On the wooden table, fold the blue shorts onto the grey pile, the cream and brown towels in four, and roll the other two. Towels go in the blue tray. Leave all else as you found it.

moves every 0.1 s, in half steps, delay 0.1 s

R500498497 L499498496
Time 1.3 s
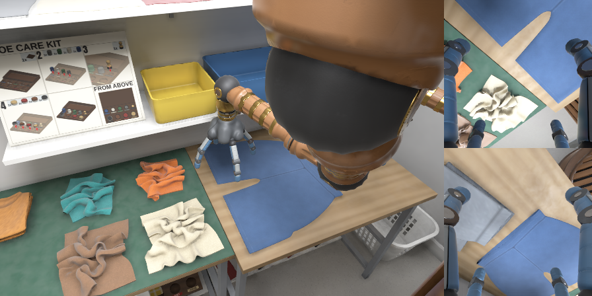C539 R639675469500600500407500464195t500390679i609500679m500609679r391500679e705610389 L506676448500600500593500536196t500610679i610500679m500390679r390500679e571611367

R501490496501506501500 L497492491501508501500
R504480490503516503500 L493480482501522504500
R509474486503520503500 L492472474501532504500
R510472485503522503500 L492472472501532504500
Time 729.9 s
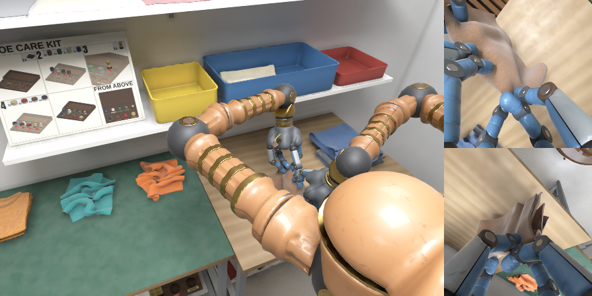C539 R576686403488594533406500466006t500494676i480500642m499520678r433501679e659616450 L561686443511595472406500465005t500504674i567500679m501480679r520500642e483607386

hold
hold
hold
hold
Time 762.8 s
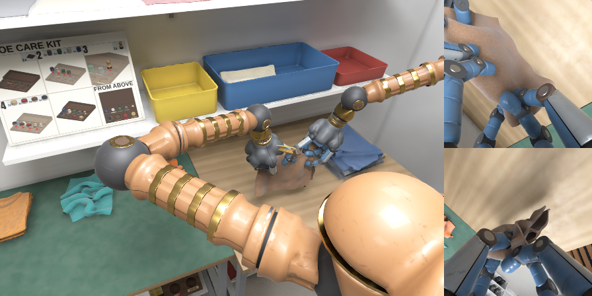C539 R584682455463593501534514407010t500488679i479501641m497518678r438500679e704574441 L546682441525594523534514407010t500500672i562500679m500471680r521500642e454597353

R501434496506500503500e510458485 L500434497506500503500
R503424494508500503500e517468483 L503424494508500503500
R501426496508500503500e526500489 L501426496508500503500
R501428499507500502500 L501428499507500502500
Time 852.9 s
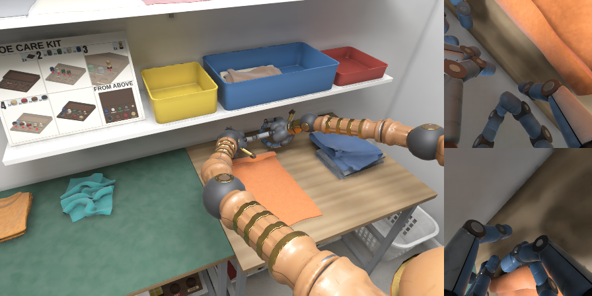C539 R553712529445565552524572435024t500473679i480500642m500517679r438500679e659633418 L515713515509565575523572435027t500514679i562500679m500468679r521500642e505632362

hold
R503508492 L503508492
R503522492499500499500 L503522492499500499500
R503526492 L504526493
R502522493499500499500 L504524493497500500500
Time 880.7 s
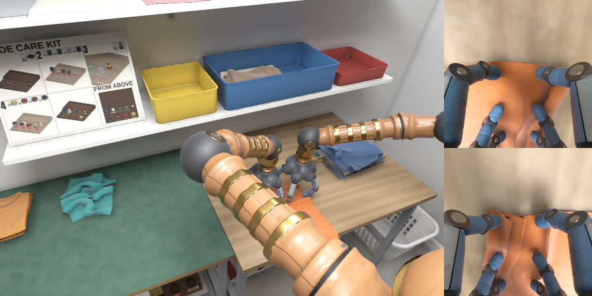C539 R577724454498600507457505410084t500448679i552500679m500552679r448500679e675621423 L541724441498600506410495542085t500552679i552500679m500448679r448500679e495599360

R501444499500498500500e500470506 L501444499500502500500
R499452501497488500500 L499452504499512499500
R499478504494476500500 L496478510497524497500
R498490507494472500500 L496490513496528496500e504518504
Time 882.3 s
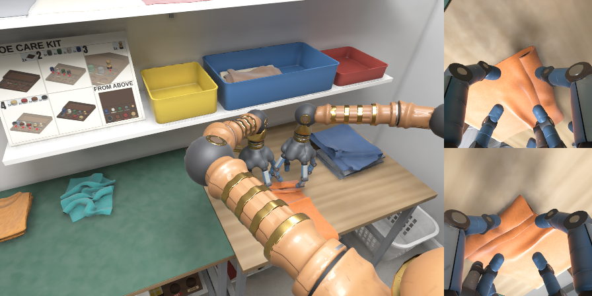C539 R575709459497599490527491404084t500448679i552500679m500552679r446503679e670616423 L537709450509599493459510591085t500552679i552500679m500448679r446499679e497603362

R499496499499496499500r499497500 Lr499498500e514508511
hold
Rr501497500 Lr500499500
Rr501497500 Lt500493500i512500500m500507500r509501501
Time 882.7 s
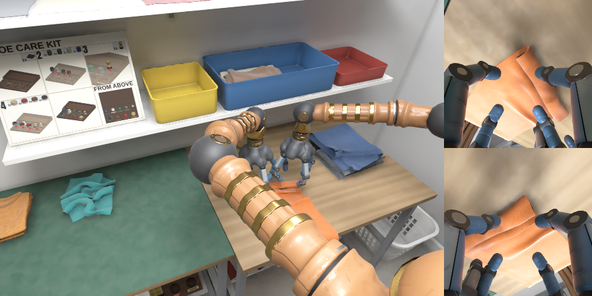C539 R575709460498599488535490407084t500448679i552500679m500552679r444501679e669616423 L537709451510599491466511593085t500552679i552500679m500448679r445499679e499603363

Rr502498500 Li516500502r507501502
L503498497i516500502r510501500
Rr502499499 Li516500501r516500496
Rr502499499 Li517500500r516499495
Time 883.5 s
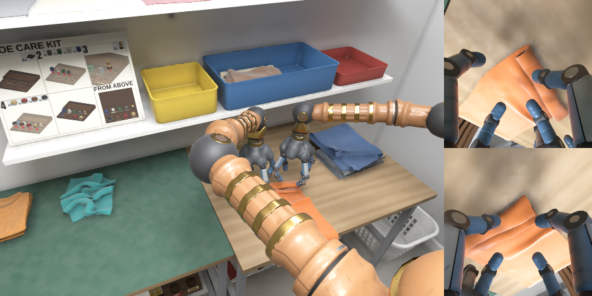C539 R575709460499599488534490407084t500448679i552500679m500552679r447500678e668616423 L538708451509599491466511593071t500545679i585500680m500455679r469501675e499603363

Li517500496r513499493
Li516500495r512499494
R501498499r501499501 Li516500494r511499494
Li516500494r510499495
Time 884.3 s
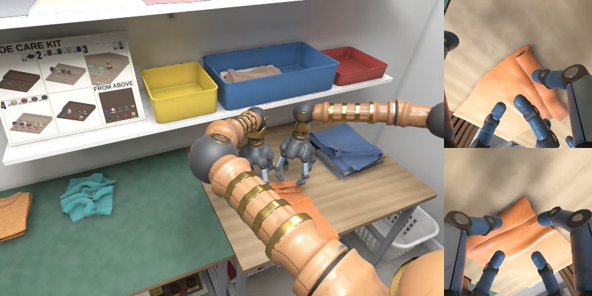C539 R575709460499599488534489406075t500453679i560500679m500547679r454500680e668616423 L538708451509599492466511594071t500545679i625500668m500455679r497500660e499603363

Ri517500500r515500495 Li507500496r509500494
Ri517500499r515500494 Li506500497r509500494
Ri517500498r514500493 Li505500498r509500494
Ri517500498r514500493 Li505500498r509500493
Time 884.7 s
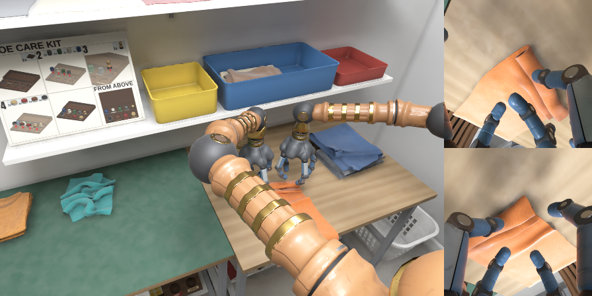C539 R575709460499599488534489406070t500455679i580500680m500545679r470500675e668616423 L538708451509599492466511594071t500545679i635500663m500455679r508500653e499603363

Ri517500497r514500492 Lr508500492
Ri516500496r512500493 Li501500499r508500493
Ri516500495r511500493 Lr505500495
Ri516500494r510500494
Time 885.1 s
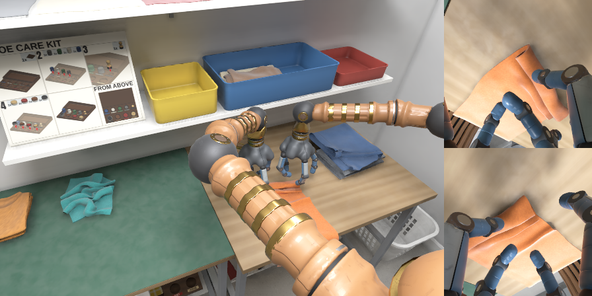C539 R575709460499599488534489406070t500455679i601500677m500545679r487500666e668616423 L538708451509599492466511594071t500545679i640500661m500455679r518500645e499603363

Ri516500494r510500495
Ri516500493r509500495 Lt500487500m500503500
Ri514500493r509500494 Lt500491503
Ri511500495r509500494 Lt500491503
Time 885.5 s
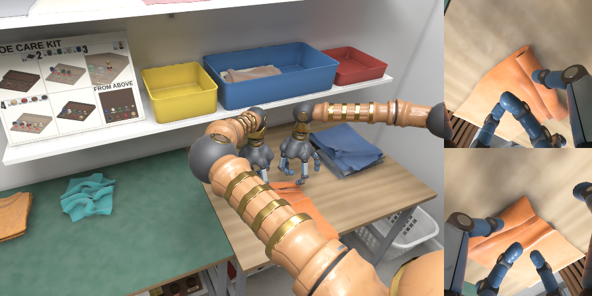C539 R575709460499599488534489406070t500455679i620500670m500545679r499500659e668616423 L538708451509599492466511594068t500542679i639500661m500455679r520500643e499603363

Ri508500496r509500494 Lt500490502
Ri506500497r509500494 Lt500490501
Ri506500497r508500493 Lt500488500
Ri505500498r508500493 Lt500485497
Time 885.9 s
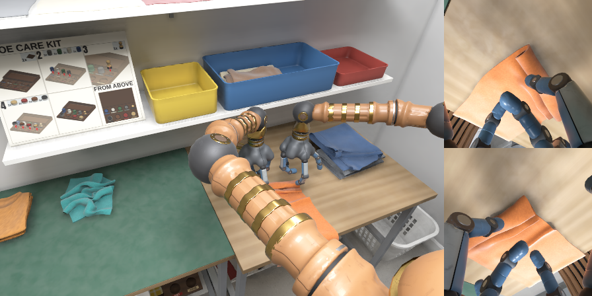C539 R575709460499599488534489406070t500455679i632500665m500545679r509500652e668616423 L538708451509599492466511594051t500528683i639500661m500458679r520500643e499603363

Ri505500498r508500493 Lt500487496
Ri504500498r507500494
hold
hold
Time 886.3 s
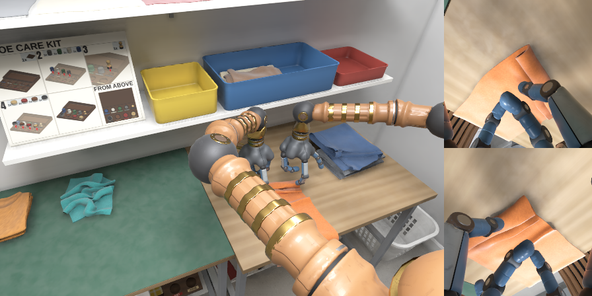C539 R575709460499599488534489406070t500455679i638500662m500545679r519500644e668616423 L538708451509599492466511594036t500513679i639500661m500458679r520500643e499603363

Rt500509503m500502500
hold
Rt500509502m500502500
Rt500510501
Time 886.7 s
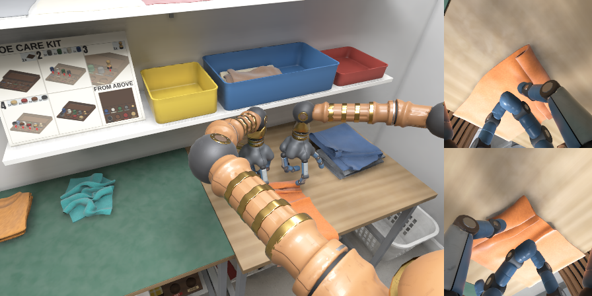C539 R575709460499599488534489406065t500462681i639500661m500546679r521500642e668616423 L538708451509599492466511594036t500513679i639500661m500458679r520500643e499603363

Rt500510501
Rt500510501
Rt500514498
Rt500515496
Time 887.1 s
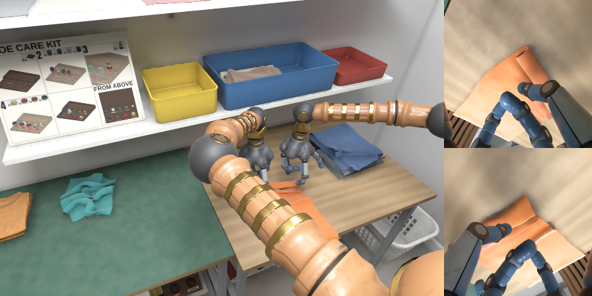C539 R575709460499599488534489406054t500473683i639500661m500547679r521500642e668616423 L538708451509599492466511594036t500513679i639500661m500458679r520500643e499603363

hold
Rt500505498
hold
hold
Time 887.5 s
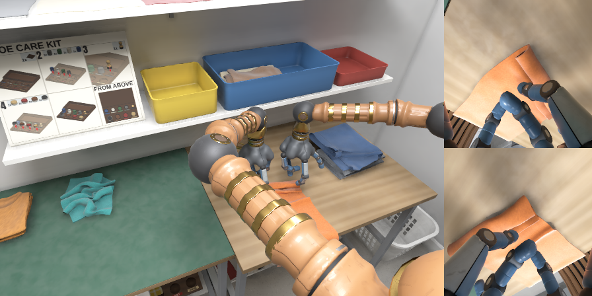C539 R575709460499599488534489406040t500488679i639500661m500547679r521500642e668616423 L538708451509599492466511594036t500513679i639500661m500458679r520500643e499603363

R498510507499508499500 L497510514499508501500
R494522517496516499500 L493522530499516501500
R493528521496518499500 L494528534497518500500
R494528520497518500500 L493528532497518500500
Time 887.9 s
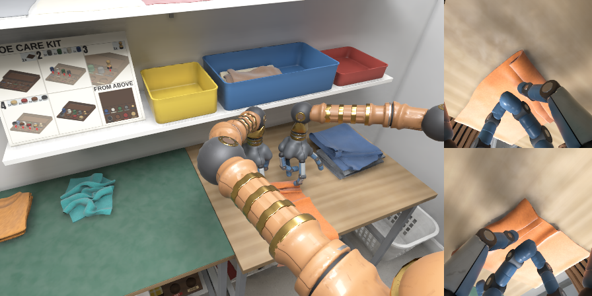C539 R574712462498599486526487404039t500488679i639500661m500547679r521500642e666618423 L536712456508599490474512596035t500512679i639500661m500458679r520500643e503607366

R494526520497518500500 L493526532497518500500
R496522516499516499500 L493522530499516501500
R497512508500510500500 L497514514
R499502501500502500500 L499504501501502501500
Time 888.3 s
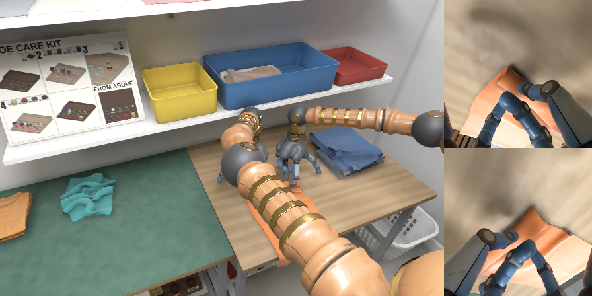C539 R572717466497599484514484402039t500488679i639500661m500547679r521500642e660623421 L534717462507599486486515598035t500512679i639500661m500458679r520500643e516616372

hold
L500500500
hold
hold
hold
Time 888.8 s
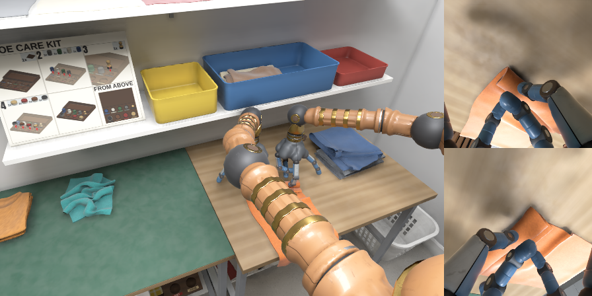C539 R572718467497599484514484402039t500488679i639500661m500547679r521500642e658624421 L534718463507599487486514598035t500512679i639500661m500458679r520500643e518617373

hold
R500502503
hold
hold
hold
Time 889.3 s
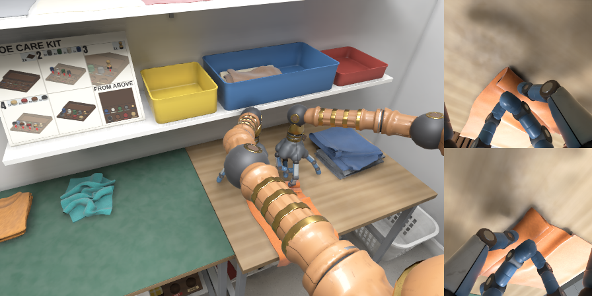C539 R572718467497599484514484402039t500488679i639500661m500547679r521500642e658624421 L534718463507599487486514598035t500512679i639500661m500458679r520500643e518617373

R500506500 L501506499507500502500
R500510500 L501512496514500503500e462486484
R501504496 L500506492511500500500
hold
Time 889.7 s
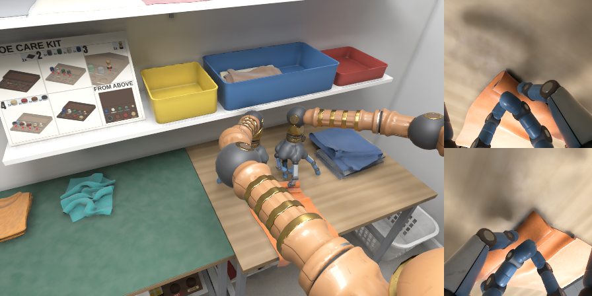C539 R572720468497599483513484402039t500488679i639500661m500547679r521500642e658624421 L535720464506600493487508599035t500512679i639500661m500458679r520500643e513615371

R503494494 L503492494
hold
hold
hold
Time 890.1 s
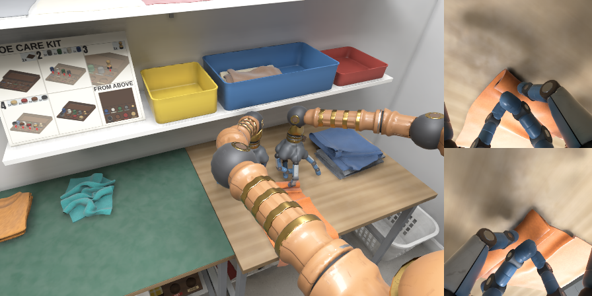C539 R572719467497599484514484402039t500488679i639500661m500547679r521500642e658624421 L535719463506600494486507599035t500512679i639500661m500458679r520500643e511614370

hold
R500498494
hold
hold
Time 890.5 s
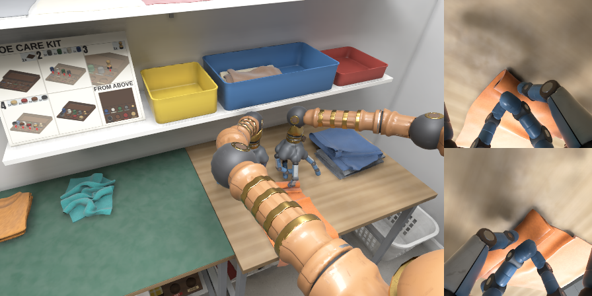C539 R572720467497599484514484402039t500488679i639500661m500547679r521500642e658624421 L534720463506600494486507599035t500512679i639500661m500458679r520500643e511614370

hold
R501510499503500500500 L500510497
R501524496e486512494 L500524497499500501500
R501530496503500500500e485516493 L503528497
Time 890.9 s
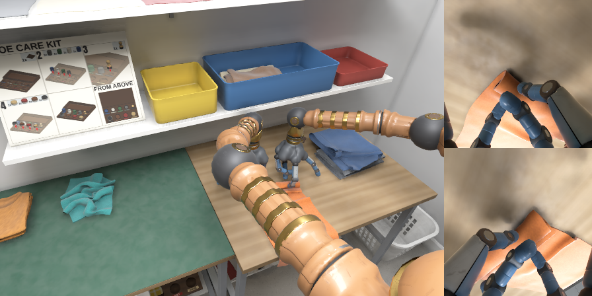C539 R572722467497599485514485402039t500488679i639500661m500547679r521500642e658625420 L534721463506600494486507599035t500512679i639500661m500458679r520500643e511615370

R501526499504500501500e489516494 L503526497
R500514497 L500514497500500500500
hold
hold
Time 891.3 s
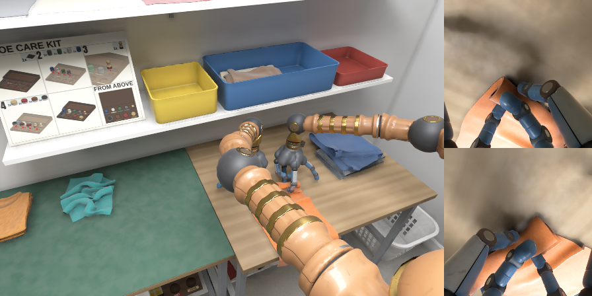C539 R572726467497599486514487402039t500488679i639500661m500547679r521500642e658627420 L534726463506600493486508599035t500512679i639500661m500458679r520500643e514619371

Rt500499501
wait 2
Rt500498500 Lm500507501
hold
Rt500497500 Lm500507501
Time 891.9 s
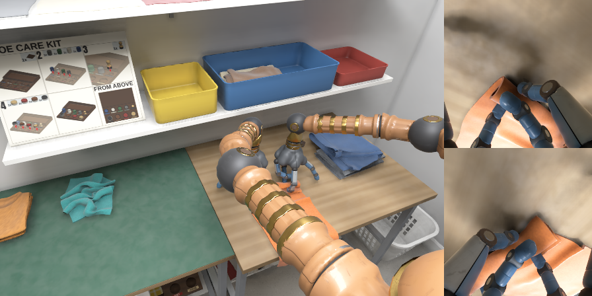C539 R572726467497599486514487402040t500488679i639500661m500547679r521500642e658627420 L534726463506600493486508599033t500512679i639500661m500460680r520500643e514619371

Rt500498501 Lm500507501
Lm500507501
Rt500500501 Lm500507501
Rt500501501 Lm500508499
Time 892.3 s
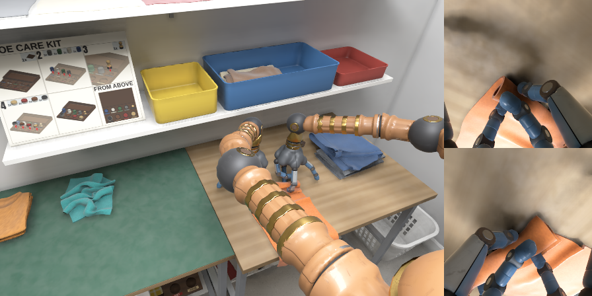C539 R572726467497599486514487402041t500487679i639500661m500547679r521500642e658627420 L534726463506600493486508599025t500512679i639500661m500468681r520500643e514619371

Rt500502501 Lm500510498
Rt500502501 Lm500510498
Lm500507498
hold
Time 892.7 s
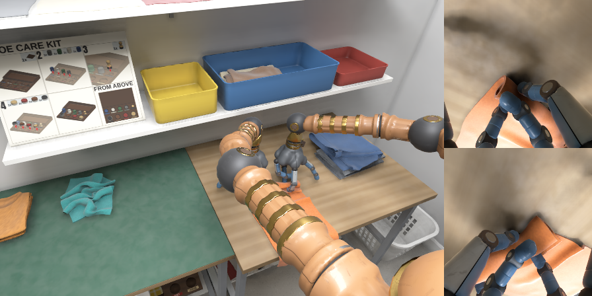C539 R572726467497599486514487402038t500489680i639500661m500547679r521500642e658627420 L534726463506600493486508599017t500513679i639500661m500476681r520500643e514619371

Rt500497499
Rt500495498m500493500
Rt500494498m500493502
Rt500494498m500493501
Rt500500501m500493501
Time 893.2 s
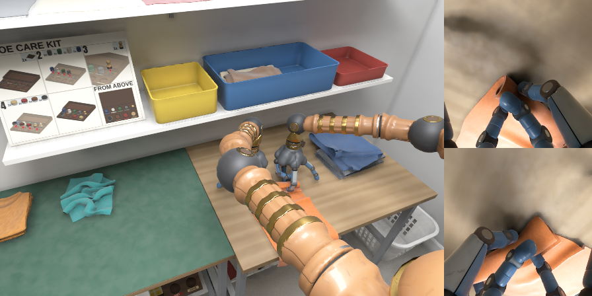C539 R572726467497599486514487402038t500485678i639500661m500543679r521500642e658627420 L534726463506600493486508599017t500513679i639500661m500477680r520500643e514619371

Rt500503501m500493501
Rt500504501m500493501
Rt500506501m500493501
Rt500503500m500492500
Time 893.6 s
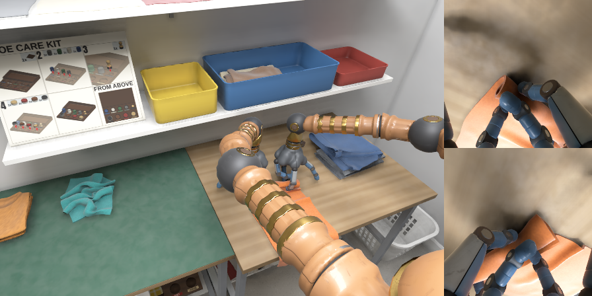C539 R572726467497599486514487402030t500486678i639500661m500535681r521500642e658627420 L534726463506600493486508599017t500513679i639500661m500477680r520500643e514619371

Rt500502500m500491499
Rt500499500m500490498
Rm500490497
Rt500498500
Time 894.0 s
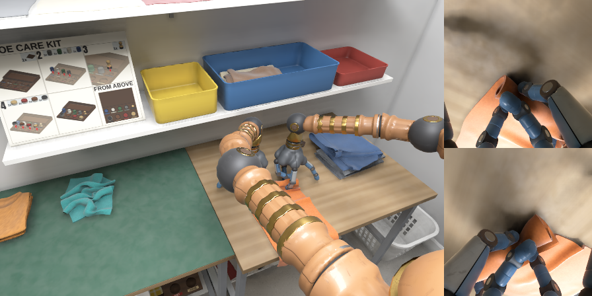C539 R572726467497599486514487402018t500489679i639500661m500527681r521500642e658627420 L534726463506600493486508599017t500513679i639500661m500477680r520500643e514619371

Rt500497500
hold
hold
Rt500501500
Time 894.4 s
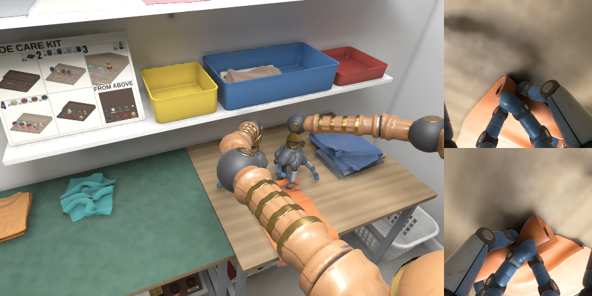C539 R572726467497599486514487402017t500486679i639500661m500522680r521500642e658627420 L534726463506600493486508599017t500513679i639500661m500477680r520500643e514619371

Rt500502500 Lt500497500m500500499
Rt500503500 Lt500482490m500514494
Rt500504499 Lm500513494
Rt500504499
Lm500514494
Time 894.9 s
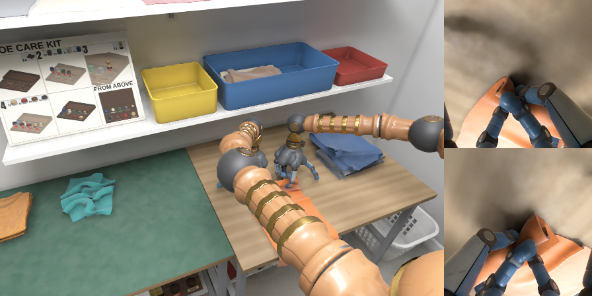C539 R572726467497599486514487402015t500488679i639500661m500522680r521500642e658627420 L534726463506600493486508599006t500504675i639500661m500478680r520500643e514619371

hold
Rt500501499 Lt500493495
Rt500500499 Lm500514493
Rt500498499
hold
Rt500498500 Lm500514493
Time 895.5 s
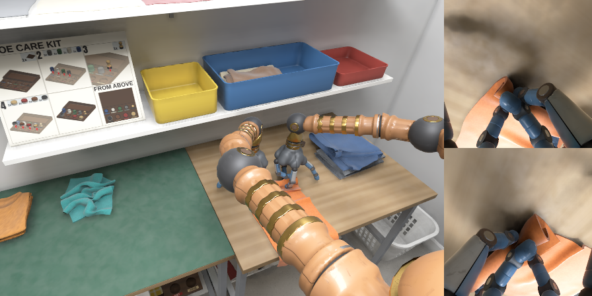C539 R572726467497599486514487402015t500488679i639500661m500522680r521500642e658627420 L534726463506600492486508599004t500502674i639500661m500479680r520500643e514619371

hold
Rt500500501
hold
Rt500501500m500487494
Rt500521488
Rt500522487m500487494
Rm500488494
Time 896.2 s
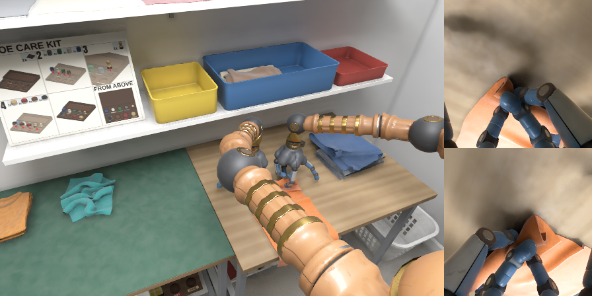C539 R572726467497599486514487402008t500489678i639500661m500517678r521500642e658627420 L534726463506600493486508599004t500502674i639500661m500479680r520500643e514619371

hold
Rt500514491
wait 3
R498496507510494502500 L499496499508494503500
R496492516518488504500 L499492499516488504500
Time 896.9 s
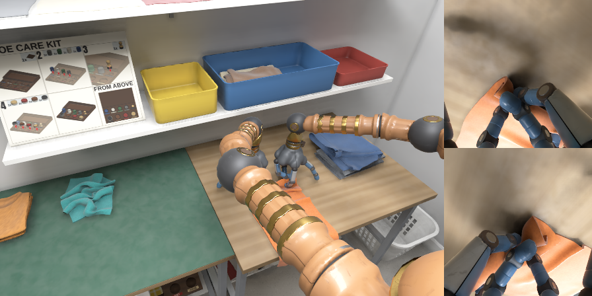C539 R572726467497599487514488402004t500494676i639500661m500518678r521500642e658627420 L535726463506600493486507599004t500502674i639500661m500479680r520500643e514619371

R496490518523488506500 L497490500520486503500
R494490517523488506500 L499490501520486503500
R493490518523486506500 L500488500518488504500e476478487
R494490520523486506500 L500488500518488504500e480474488
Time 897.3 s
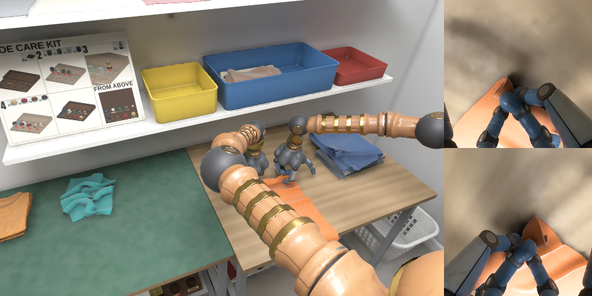C539 R570724472493600503525504403004t500494676i639500661m499518678r521500642e663624421 L534724464502600508475493597004t500502674i639500661m500479680r520500643e505613366

R496490518523488506500 L497490500518486504500m500514493
R494490517523488506500 L499490501518488504500
R496492516523492506500 L497490506521492505500
R496494516523498509500e511494503 L496492510523498506500
